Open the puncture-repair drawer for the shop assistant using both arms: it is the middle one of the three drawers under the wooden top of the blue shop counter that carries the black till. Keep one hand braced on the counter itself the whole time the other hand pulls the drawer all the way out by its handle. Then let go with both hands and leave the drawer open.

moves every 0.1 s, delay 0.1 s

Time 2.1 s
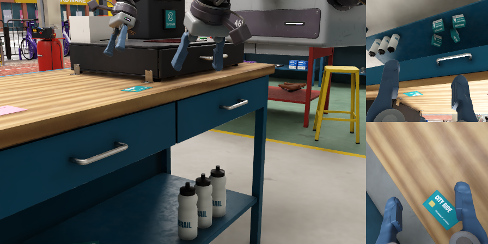C514 R450519519475590464446519582060e482428505 L502522440480592534406492467059e548438384

R475502490509496507460 L468522516493517512500
R474504490510496508460 L467523516493518513500
R474506491510496508460 L468524517493518513500
R475508491510495508466 L468525516493518513500
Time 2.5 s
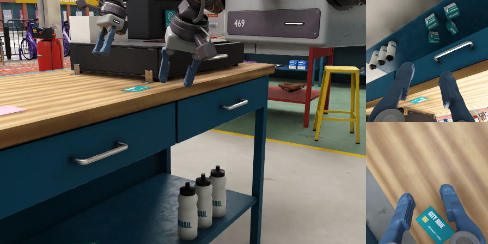C514 R441521515469591473441504581024e482430497 L491529445474591531403477488028e537442392

R476509491510495507500 L469526516492518513500
R476511491510495507500 L469527516492518513500
R477513491510496508500 L469527516492517513500
R478515492510496508500e494520477 L470528515493518512500
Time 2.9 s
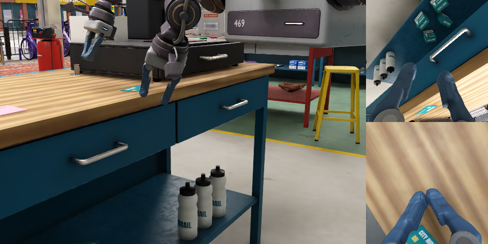C514 R433524512463591482437490577000e480435490 L480539451467590529408463511028e527448401

R480517493510496508500e494521478 L470528515493518512500
R481518493510495508500e495522479 L471529515493518513500
R482520494510495508500e496519484 L471529515493518513500e483533516
R485521495510496507500e496515489 L472530515493517513500e485539510
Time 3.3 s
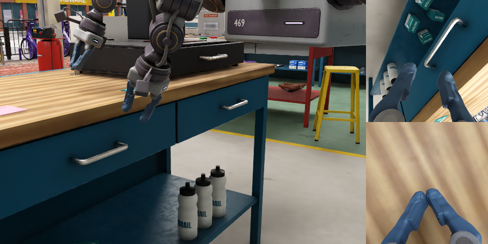C514 R426530510456589490434475571000e478442482 L470549456461587529419453534028e520457408

R487522496508497506500e494511496 L474529514494515511500e487543505
R490521497506498505500e493508500 L477528513495511508500e490543504
R493519498e492509502 L482525510497506505500e493539503
R495515499 L487521508e496533502
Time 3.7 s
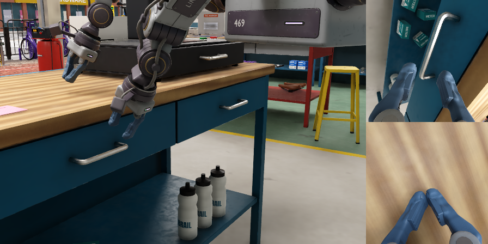C514 R422537509451587495434466567000e477445481 L463557460457585530429448547028e517468410

R498510499 L492513504
L496506502
hold
R500500500
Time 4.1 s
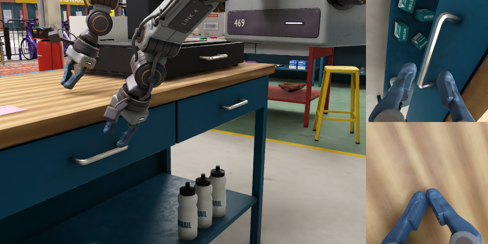C514 R421540508450587496434465567000e475447482 L460562461456585530430447548028e516477411

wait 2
R500504500
R500509500
R500510500
R500508500
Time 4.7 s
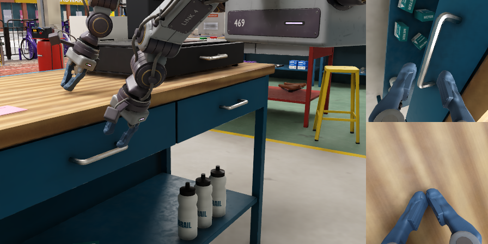C514 R421542508450587496434465567000e474449482 L460562461456585530430447548028e516477411

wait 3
R500502500
hold
R500503500
hold
hold
Re499502500 L493510505e499515505
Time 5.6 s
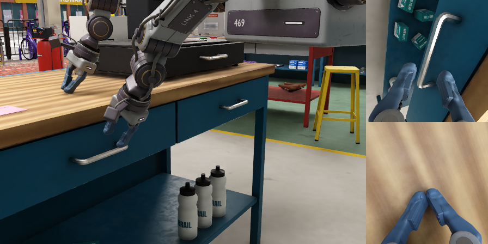C514 R421543508450587496434465567000e473449482 L460562461456585530430447548028e516477411

L486519511e499530512
R500504500 L482529514e500544518
L483531513e502545522
L486528511e506542520
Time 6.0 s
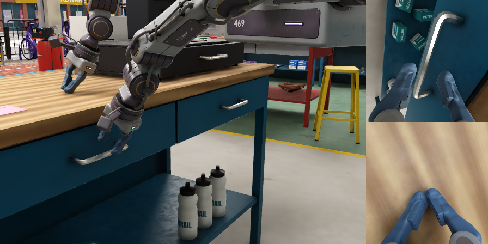C514 R421543508450587496434465567000e474449482 L455568465457585530430447548028e516485414

L490522508e507538517
R500503500 L495514503e506527509
hold
R500504500
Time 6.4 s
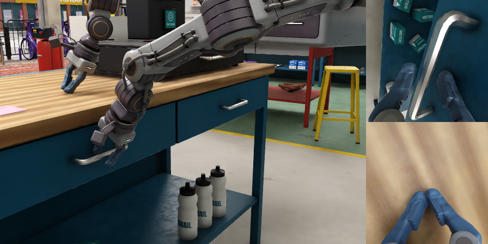C514 R421543508450587496434465567000e473449482 L452575467457585530430447548028e518499420

L500500500500500500472
L500500500
hold
hold
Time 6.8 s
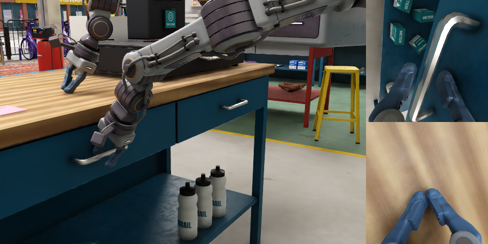C514 R421543508450587496434465567000e473449482 L452575467457585530430447548022e518499420

hold
hold
hold
hold
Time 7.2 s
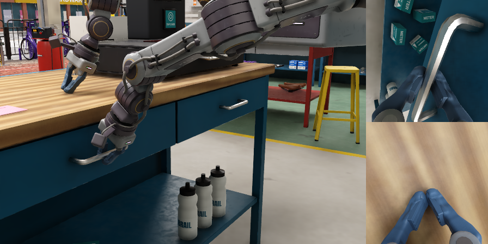C514 R421543508450586496434465567000e473449482 L452576467457585530430447548003e518499420

R500503500
hold
hold
R500504500
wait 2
L504498498
L510498493
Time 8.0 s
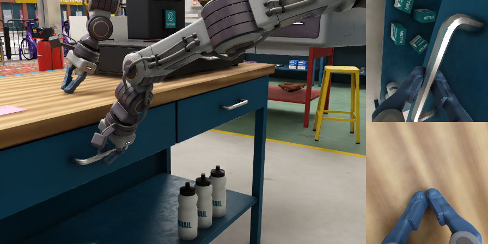C514 R421543508450586496434465567000e473449482 L452576467457585530430447548002e518499420

L521498485
R500504500501500500500 L533498477
L546498468
L552498464
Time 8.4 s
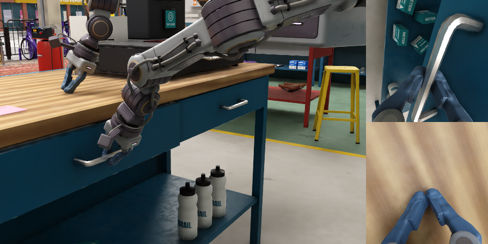C514 R421543508450587495434466567000e474449482 L457576463456585530430447548003e519499411

L555498462
L557498460
L559498459e533495446
L559498459e538495448
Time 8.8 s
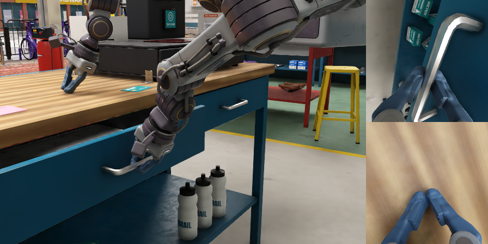C514 R421543508450587496434465566000e474449482 L476576451456585530431447548003e526496391

L559498458
L558498459
L558498459
L556498460
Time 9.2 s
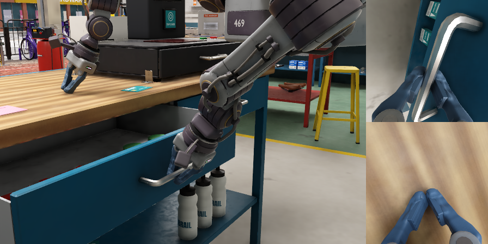C514 R421543508450587496434465566000e474449482 L498576435456585530431447549003e544494370

L551498463
L545498467
L537498473
L530498477
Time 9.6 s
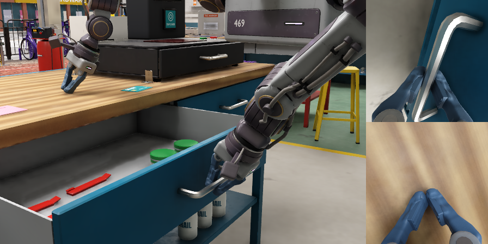C514 R421543508450587496434465566000e474449482 L516576423456585531431447549003e562491361

L523498482
L517498486
L513498490e522499496
L509498492e517499497
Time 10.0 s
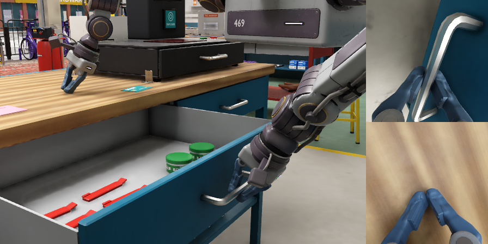C514 R421543508450587496434465566000e474449482 L523576418457585531431447549003e571490359

L506498494e511500499
Le505498499
hold
hold
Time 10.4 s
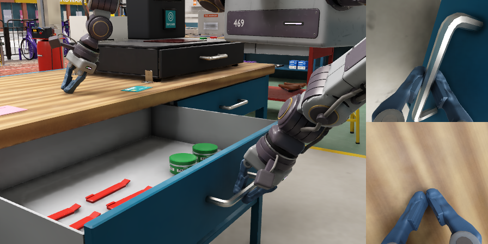C514 R421543508450587496434465566000e474449481 L524576417457585531431447548003e573490359

L503499497500500500522
L502500498
L501500499
L499500502
L500499501
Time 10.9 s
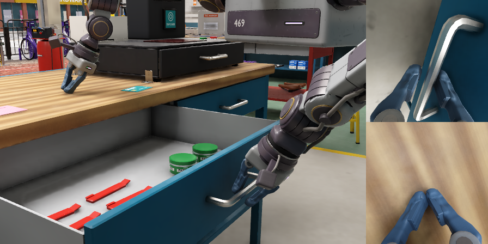C514 R421543508450587496434465566000e474449481 L525576417456584531431446548024e572490359

R500502500 L502496499
R501496500 L505491497
R502487500500500500540 L508484494499500500500
R507474501500500500540 L512476489498500498500
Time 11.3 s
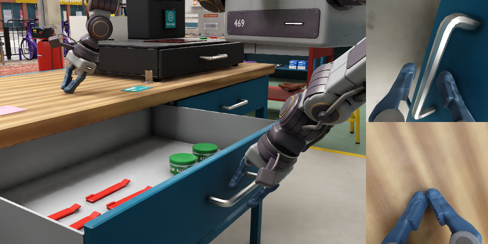C514 R421543508450587496434465566000e474448482 L525574417456585531431447548028e575488358

R513464501500500500540e522466508 L513469483497500496508
R518458501500500500540e529459511 L510464471496500494500
R521458501500500500540e533457516 L505464459495500493537
R521462502500500500540 L497468450495499493500
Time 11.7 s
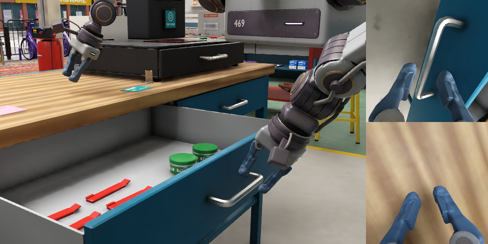C514 R426531509450586496434465566026e483436485 L529563410460587528429451550031e585478357

R519468501500499500534 L492473449496499494500
R514476502 L491481457497499495500
R509483501 L492487469
R505491501 L495494482
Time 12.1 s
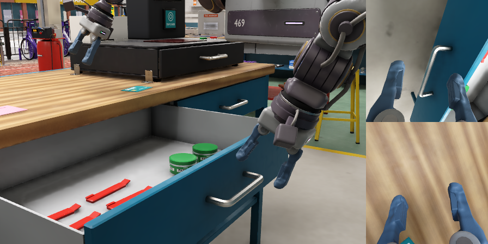C514 R432520509450586496434465566062e492428487 L527554394465591524425458552064e591472358

R502496500 L497497492499500499500
hold
hold
R500500500
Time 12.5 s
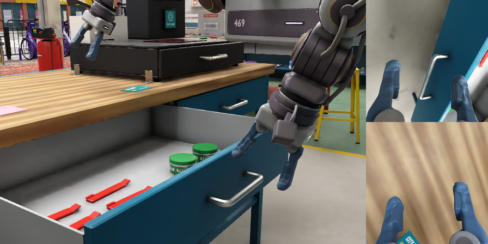C514 R433518509450586496434465566065e493428487 L526553391466591523425459552065e591472359

hold
hold
hold
hold
